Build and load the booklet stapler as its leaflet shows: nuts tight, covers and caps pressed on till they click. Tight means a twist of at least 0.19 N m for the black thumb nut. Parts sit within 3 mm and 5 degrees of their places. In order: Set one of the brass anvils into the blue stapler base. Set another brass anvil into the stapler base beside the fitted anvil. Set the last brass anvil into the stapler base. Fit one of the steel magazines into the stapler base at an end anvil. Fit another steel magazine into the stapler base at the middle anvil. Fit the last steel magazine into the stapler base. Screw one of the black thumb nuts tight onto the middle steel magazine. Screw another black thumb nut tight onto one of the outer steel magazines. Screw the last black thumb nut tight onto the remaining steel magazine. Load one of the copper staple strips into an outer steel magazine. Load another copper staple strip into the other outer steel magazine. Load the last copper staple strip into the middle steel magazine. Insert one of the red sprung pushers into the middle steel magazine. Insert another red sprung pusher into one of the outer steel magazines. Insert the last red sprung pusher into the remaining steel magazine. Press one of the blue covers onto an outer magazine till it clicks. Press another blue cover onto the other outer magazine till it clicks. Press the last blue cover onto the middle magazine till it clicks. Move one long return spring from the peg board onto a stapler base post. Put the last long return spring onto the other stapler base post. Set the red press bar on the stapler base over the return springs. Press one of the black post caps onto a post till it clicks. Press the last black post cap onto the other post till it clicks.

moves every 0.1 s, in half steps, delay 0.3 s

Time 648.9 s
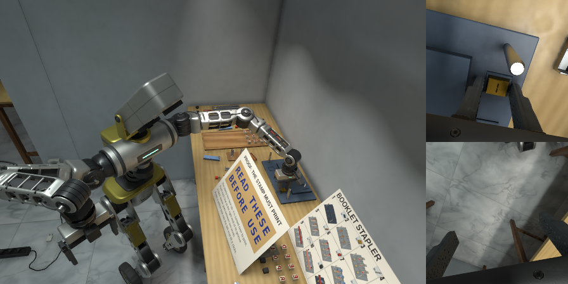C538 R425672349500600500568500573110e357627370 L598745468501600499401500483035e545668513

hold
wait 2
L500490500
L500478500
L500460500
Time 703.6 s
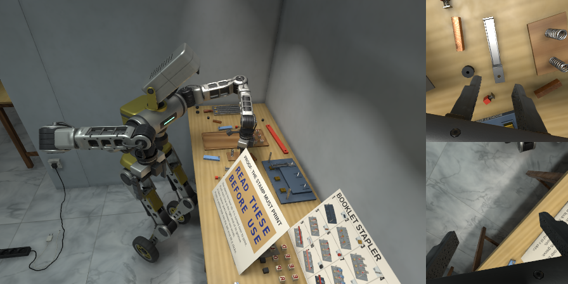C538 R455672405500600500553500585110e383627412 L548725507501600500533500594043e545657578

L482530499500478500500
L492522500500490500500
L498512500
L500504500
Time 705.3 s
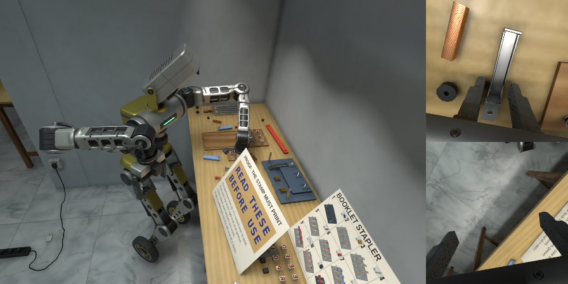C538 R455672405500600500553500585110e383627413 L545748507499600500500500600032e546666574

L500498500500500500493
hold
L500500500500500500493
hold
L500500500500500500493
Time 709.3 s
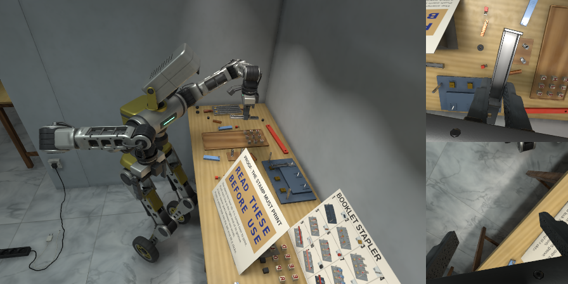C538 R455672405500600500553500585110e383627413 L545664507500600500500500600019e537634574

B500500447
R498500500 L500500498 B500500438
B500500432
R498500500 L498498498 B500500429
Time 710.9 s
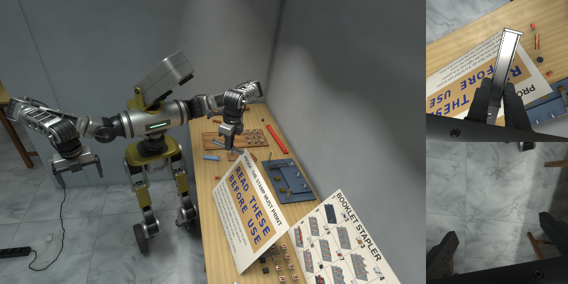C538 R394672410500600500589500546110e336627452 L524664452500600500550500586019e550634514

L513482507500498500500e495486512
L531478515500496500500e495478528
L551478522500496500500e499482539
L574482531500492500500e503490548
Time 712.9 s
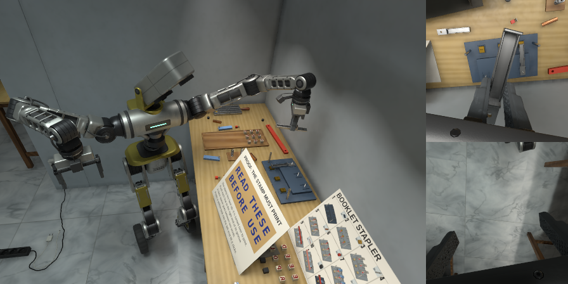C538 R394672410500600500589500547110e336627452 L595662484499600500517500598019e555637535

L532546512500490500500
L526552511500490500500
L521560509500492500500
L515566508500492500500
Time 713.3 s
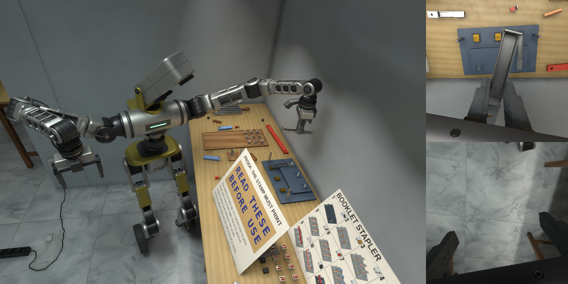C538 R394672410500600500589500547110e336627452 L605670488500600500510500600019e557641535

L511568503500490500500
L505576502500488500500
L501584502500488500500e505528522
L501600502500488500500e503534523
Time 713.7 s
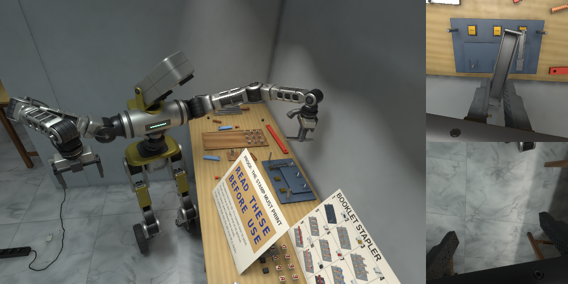C538 R394672410500600500589500547110e336627452 L610683491499600500503500600019e559647538

L500612500500486500500e505544518
L500618500500486500500e506544511
L497612499497490499500
L497592499497492499500
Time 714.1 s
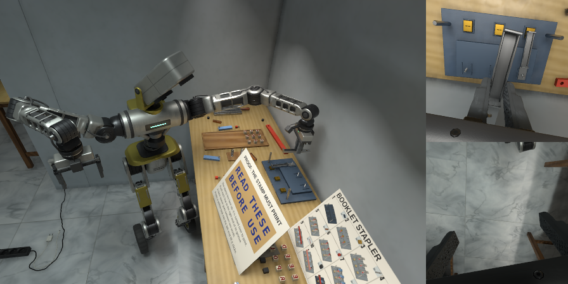C538 R394672410500600500589500547110e336627452 L611703491499600500494500600019e561654542

L500572500500494500500
L500548500
L500530500
L500512500
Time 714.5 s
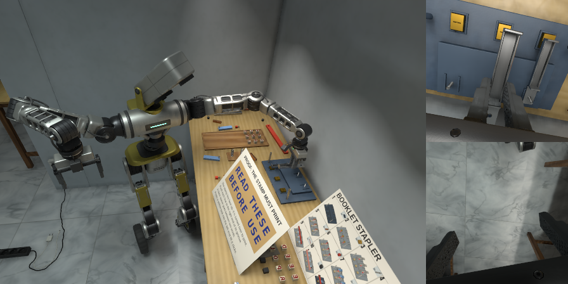C538 R394672410500600500589500547110e336627452 L610727491500600500485500599019e562662543

L500502500
hold
hold
L502500499500498500500
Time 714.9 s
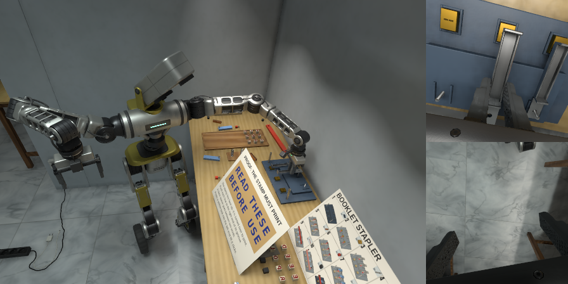C538 R394672410500600500589500547110e336627452 L611735491500600500484500599019e562665542

L504502498
L504506498500498500500
L502508499
L500508500
L500510500
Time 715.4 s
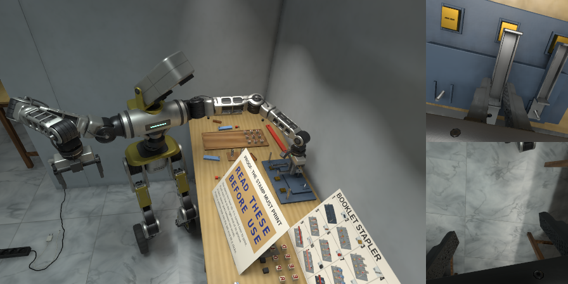C538 R394672410500600500589500547110e336627452 L611735491500600500483500598019e562665541

hold
hold
hold
L498508501
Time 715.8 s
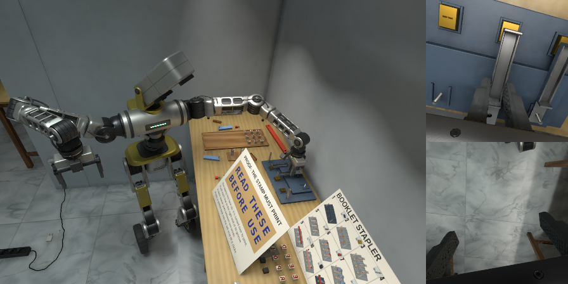C538 R394672410500600500589500547110e336627452 L611738491500600500482500598019e562665541

L498518501
L500518500
L500514500
L499510498
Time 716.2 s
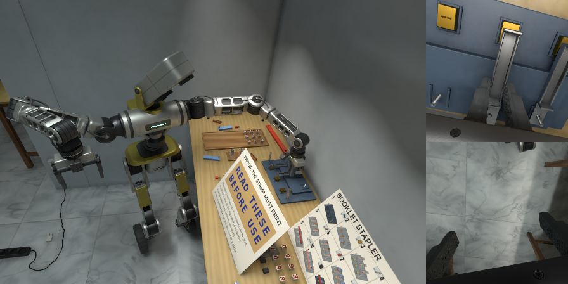C538 R394672410500600500589500547110e336627452 L611739491500600500482500598019e562666540

L499508498
hold
hold
L501502502500500500510
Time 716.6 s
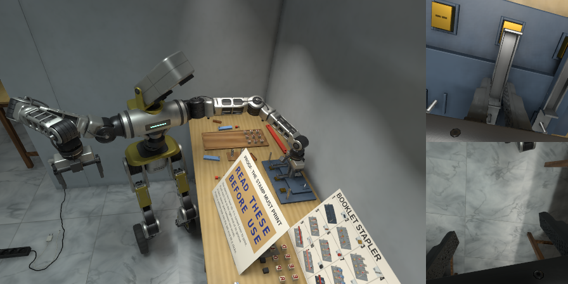C538 R394672410500600500589500547110e336627452 L611742490500600500482500598019e562667540

hold
L500500500
hold
hold
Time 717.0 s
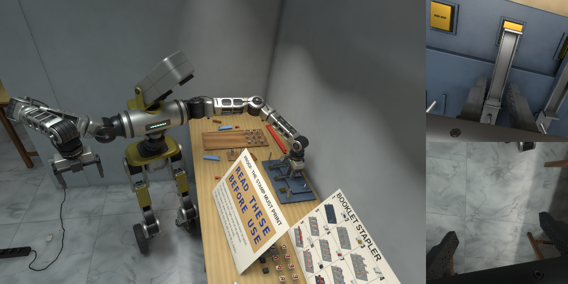C538 R394672410500600500589500547110e336627452 L611743491500600500482500598029e562667539

hold
L500490500
L500478500
L500464500
L498452496497504499540
L496446488496510497540
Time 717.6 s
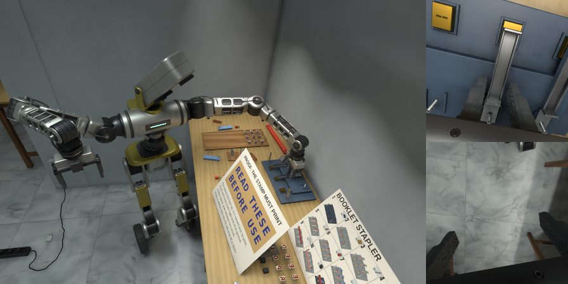C538 R394672410500600500589500547110e336627452 L611741490500600500482500598029e562667540

L490444478496516497530
L485444465494522497500
L481444453490528494500
L477444442488536491500
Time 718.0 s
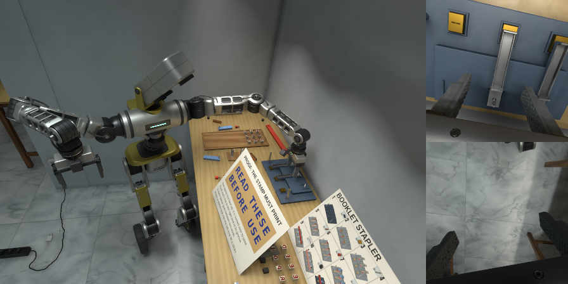C538 R394672410500600500589500547110e336627452 L610730489501600498487502599077e562664542

L474442430489544488500e497478490
L470442423487550484500e499476485
L467442418485554481500
L465444414486554478500
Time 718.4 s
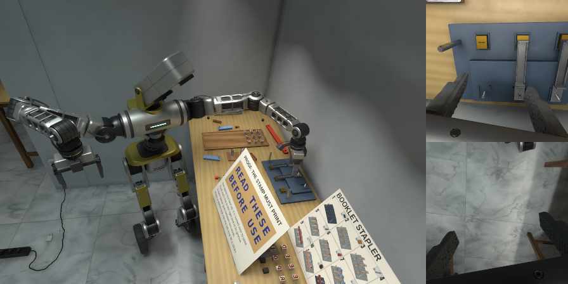C538 R394672410500600500589500547110e336627452 L606718477505599490512510599077e562662543

L466446412488554477500
L465448410489554476500
L464448413488550474500
L466450416491544475500
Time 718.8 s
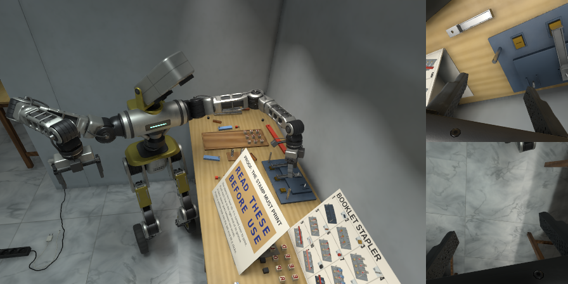C538 R394672410500600500589500547110e336627452 L598705459513596476552514584077e561657539

L468450420493538479500e491472455
L471458429495528482500
L476466443495520487500
L483478461498512492500
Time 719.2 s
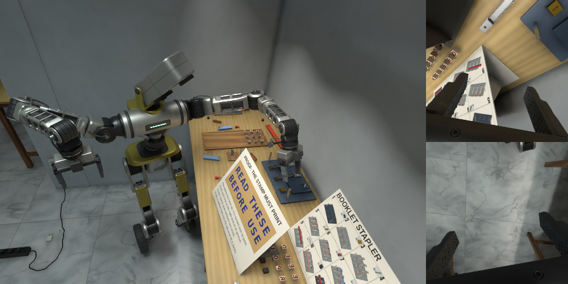C538 R394672410500600500589500547110e336627452 L591693440519591463581506558077e561653530

L490486478
L494492489
hold
hold
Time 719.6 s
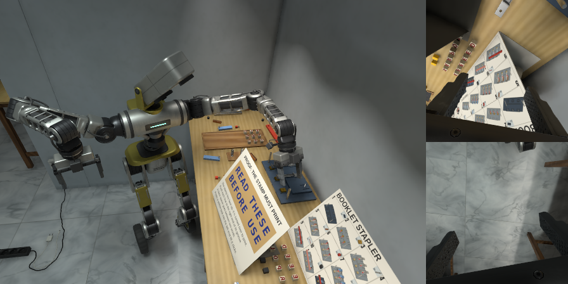C538 R394672410500600500589500547110e336627452 L586687429522588459588500547077e559649522

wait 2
L500508504502502499493
L499520510503502501500
L496536518508504502493
L495550523514508504500
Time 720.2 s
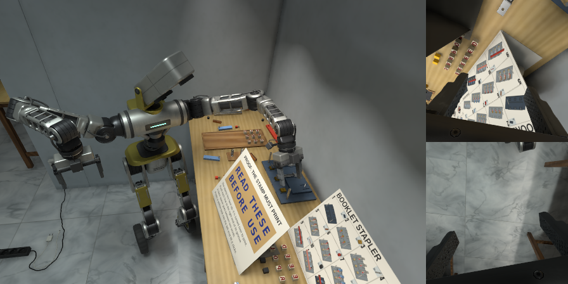C538 R394672410500600500589500547110e336627452 L585686428522588458588500547077e558648521

L491570530521514505493
L490584535528520505500e502516492
L489592538533522510493e500518484
L490594535533524511500e499524473
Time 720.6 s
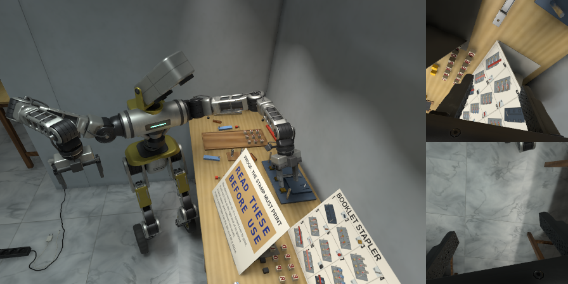C538 R394672410500600500589500547110e336627452 L585694432519591463590499544063e559651522

L491596530531524511494e499530464
L492590523526520511500e496530463
L493576517521516509500
L497562511515512506500
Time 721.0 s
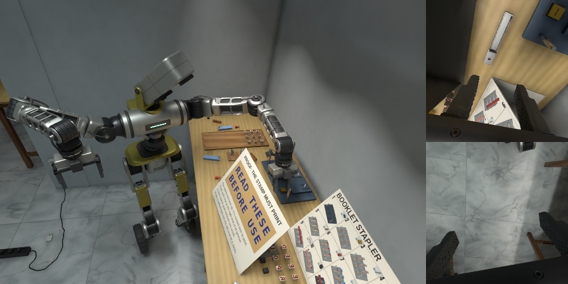C538 R394672410500600500589500547110e336627452 L582713439509598483596496527049e560656519

L498542505506506503500
L498524501503502501500
L500510500
hold
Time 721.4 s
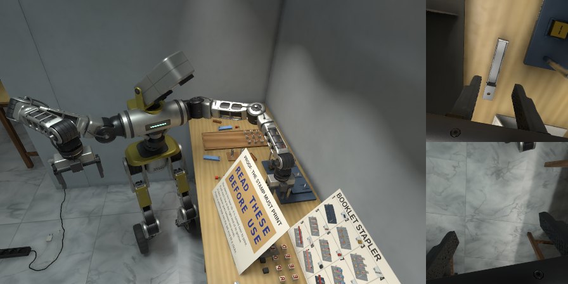C538 R394672410500600500589500547110e336627452 L581731443501600499599500514043e559662511

hold
L500500500
L500502500500500500493
L501508493
L501516486
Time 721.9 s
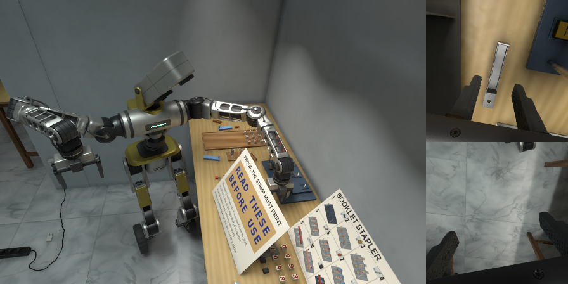C538 R394672410500600500589500547110e336627452 L581734444500600500599500513043e558664510

L503532476500498500496
L504546473
L501550481
L501546493
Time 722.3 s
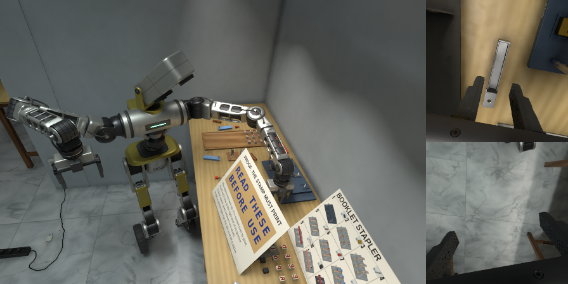C538 R394672410500600500589500547110e336627452 L581736442500600500599500513036e558665508

L501534497
L500524500
hold
L500504500
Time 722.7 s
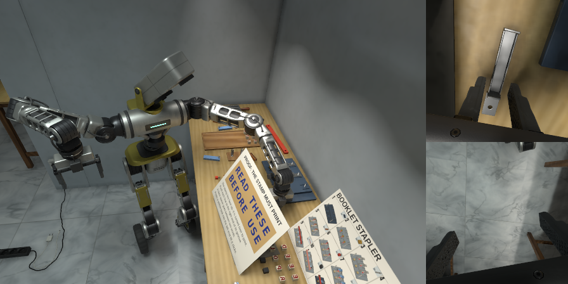C538 R394672410500600500589500547110e336627452 L582746438500600500599500514032e555671502

hold
hold
L500500500500500500493
hold
L500500500500500500493
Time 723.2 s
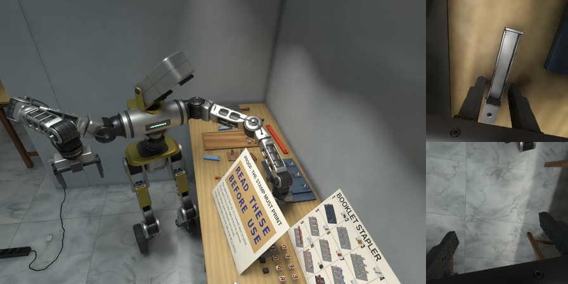C538 R394672410500600500589500547110e336627452 L582749438500600500599500514032e555673502

hold
L500500500500500500493
hold
hold
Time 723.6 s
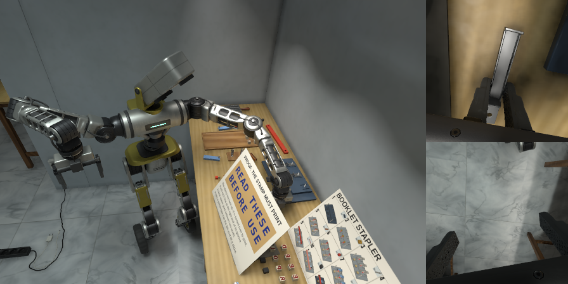C538 R394672410500600500589500547110e336627452 L582749438500600500599500514019e555673502

hold
L500488500
L501476502e504482503
L505458504500492500500e506474506
L507444510500480500500e508470514
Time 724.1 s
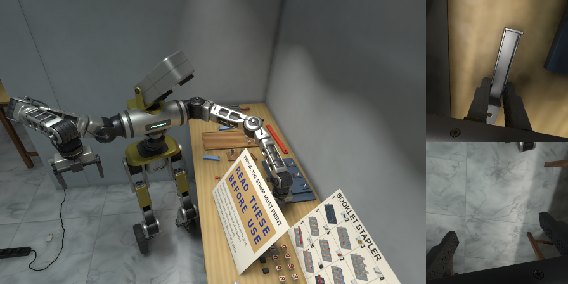C538 R394672410500600500589500547110e336627452 L582749438500600500599500514019e555673502

L515436519500466500500e511468524
L522434531501452502500e511466533
L533436544501440502500e511468542
L539442551500432500500e513474545
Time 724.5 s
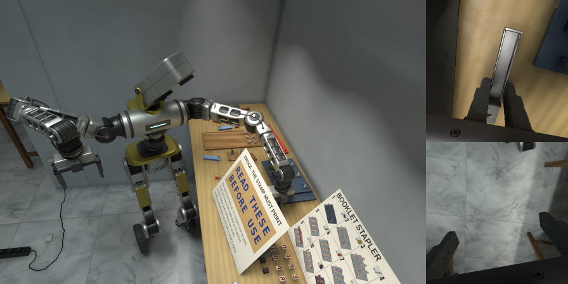C538 R394672410500600500589500547110e336627452 L583739440500600500597500524019e556668504

L544450556500426500500e511480546
L545460558500426500500e509486543
L545476553500432500500e506488533
L545490546500440500500
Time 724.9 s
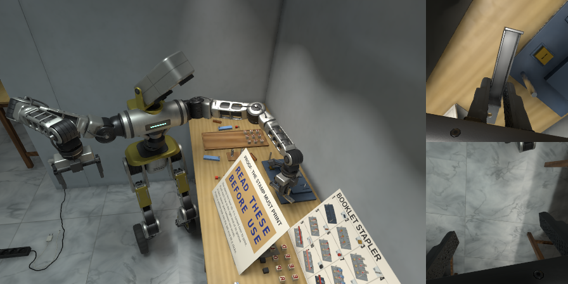C538 R394672410500600500589500547110e336627452 L590726449500600500575500566019e559661513

L543508538502446499500
L543522533502448499500
L550528534500448500500
L555530538500448500500
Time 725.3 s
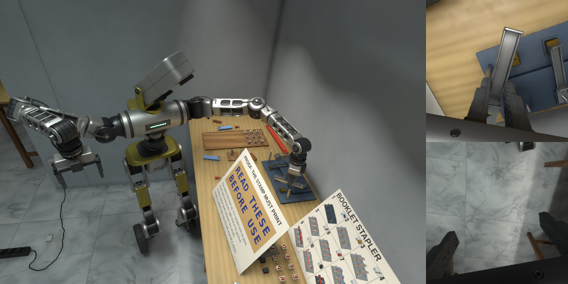C538 R394672410500600500589500547110e336627452 L600722461500600500533500594019e560659520

L545536533500458500500
L530538522499470498500
L517532511501482497500
L507524505500490500500
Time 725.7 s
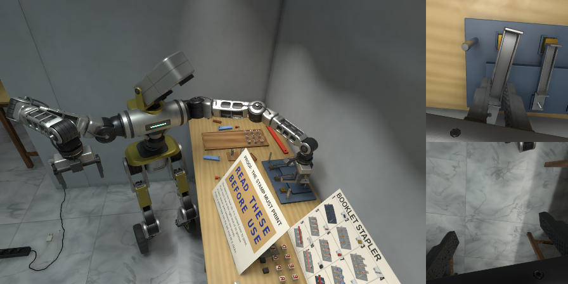C538 R394672410500600500589500547110e336627452 L611728469500600500494500600019e561663519

L501514502
hold
hold
hold
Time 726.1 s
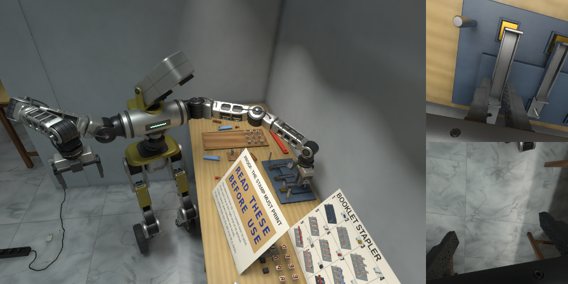C538 R394672410500600500589500547110e336627452 L615735471500600500482500598019e560667517

L499500498
L499500498502502499500
L499504498
L500508500500500500500
L500510500
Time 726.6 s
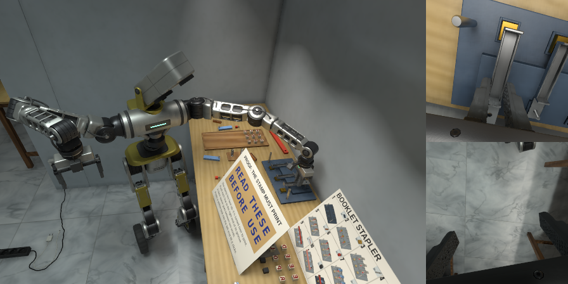C538 R394672410500600500589500547110e336627452 L615735471500600500482500598019e561668517

L500510500
hold
hold
L500500500
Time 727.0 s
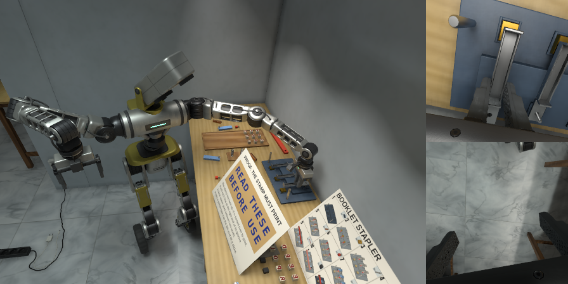C538 R394672410500600500589500547110e336627452 L615737471500600500483500598019e560669517

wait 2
L500508500
L500518500
L500518500
L500514500
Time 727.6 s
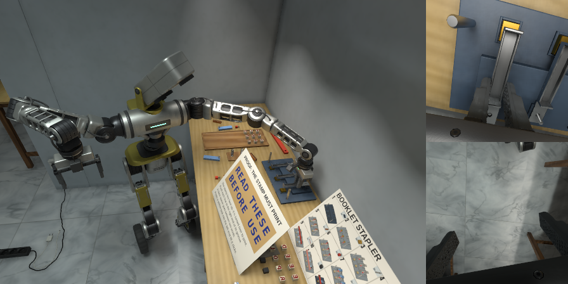C538 R394672410500600500589500547110e336627452 L615738471500600500483500598019e560669516

L500510500
L500508500
hold
hold
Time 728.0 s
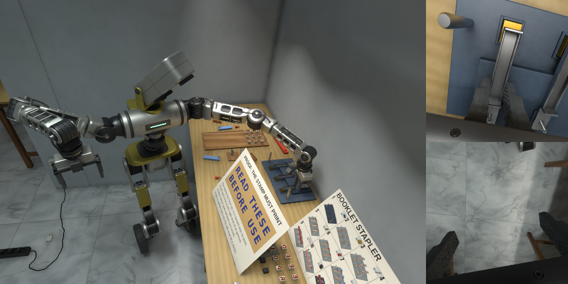C538 R394672410500600500589500547110e336627452 L615742471500600500483500598019e560671516

L500502500500500500510
hold
hold
hold
hold
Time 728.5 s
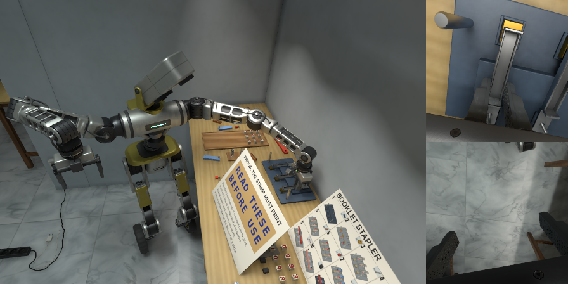C538 R394672410500600500589500547110e336627452 L615742471500600500483500598027e560672515

hold
L500490500
L500478500
L498464501
L493454504e503466519
L479456511
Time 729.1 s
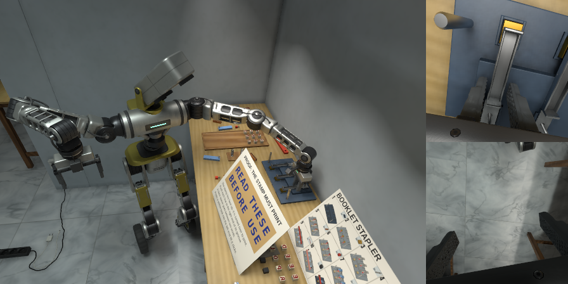C538 R394672410500600500589500547110e336627452 L615742471500600500483500598029e560671515

L461468521
L448482526
L446488527
L457494521
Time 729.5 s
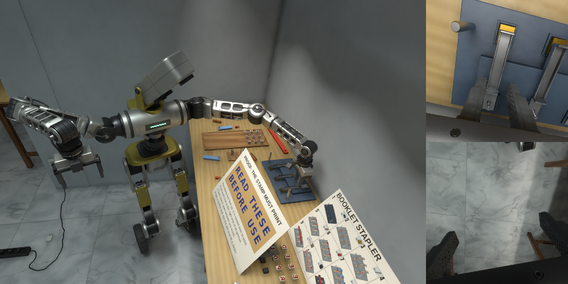C538 R394672410500600500589500547110e336627452 L612733472500600500483500598029e561665521

L473500513
L487502505
hold
hold
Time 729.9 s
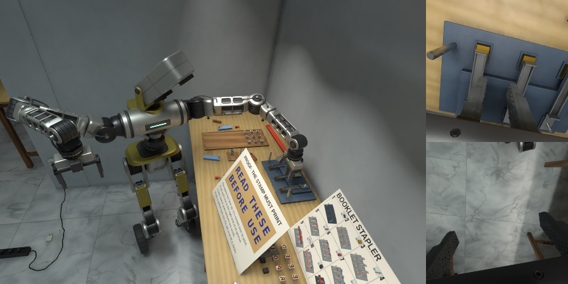C538 R394672410500600500589500547110e336627452 L602730477501600500483500598029e562662536

L500500500 B500500501
B500500506
B500500515
B500500526
R502500499 L501500502 B500500536
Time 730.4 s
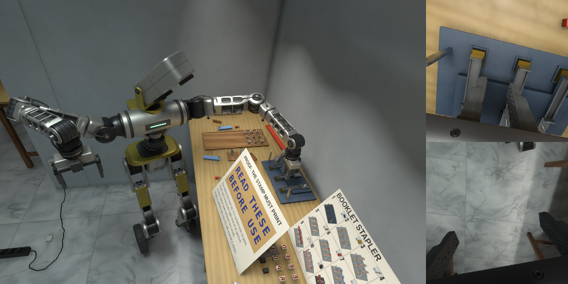C538 R394672410500600500588500547110e336627452 L600730478500600500482500598029e562662538

L502500504 B500500545
B500500554
L501500502 B500500561
R503500501 B500500567
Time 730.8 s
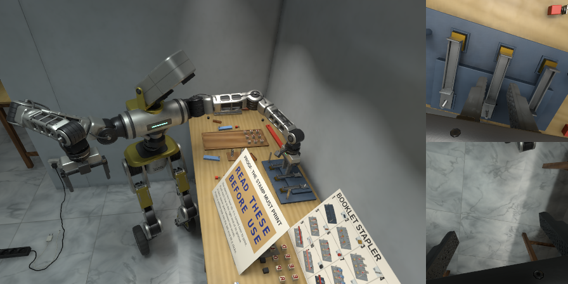C538 R403672407500600500585500553110e342627445 L603730491500600500475500597029e560662547

B500500572
B500500576
B500500578
B500500578
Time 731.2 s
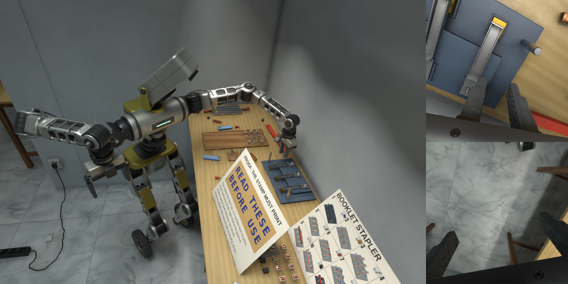C538 R424672404500600500574500568110e357626429 L605730523500600500458500591029e553662571

B500500576
B500500574
B500500570
B500500565
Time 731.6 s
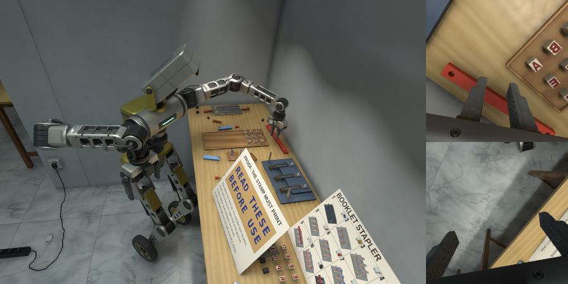C538 R452672405500600500555500583110e381626414 L600730564500600500438500578029e537662598

B500500558
B500500550
B500500541
R499500497 B500500531
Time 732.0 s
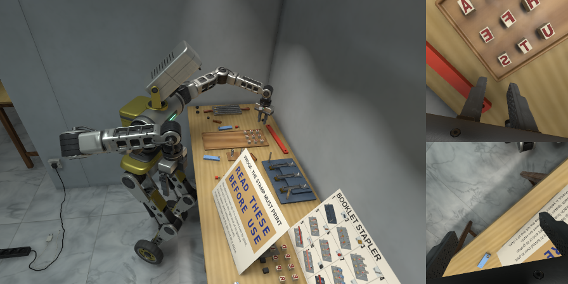C538 R476672412500600500536500593110e405626405 L586730599500600500422500563029e518662618

L501500498 B500500521
R498500499 B500500511
R498500499 L501500496
hold
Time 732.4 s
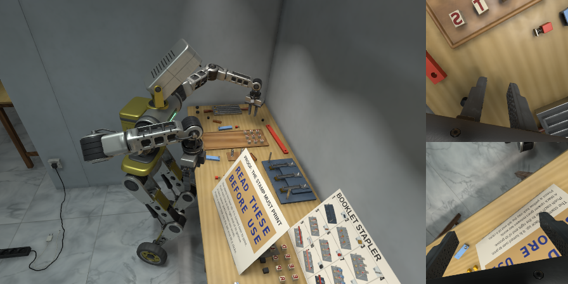C538 R490672418500600500524500597110e420626402 L574730618500600500415500552029e504662629

hold
hold
L497500501500500500521
L490500503
